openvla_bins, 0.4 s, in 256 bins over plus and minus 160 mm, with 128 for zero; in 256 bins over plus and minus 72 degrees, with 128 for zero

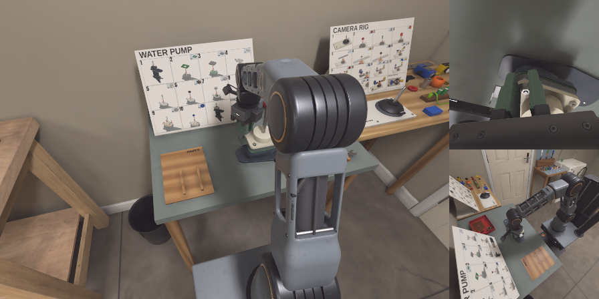R 69 -74 723, 0 66 75, 67 -56 49, 15. Base. Head -14 49. Camera 590, 0 -66 -75

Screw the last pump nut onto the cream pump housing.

126 135 121 128 68 60 41 128 128 128 128 128
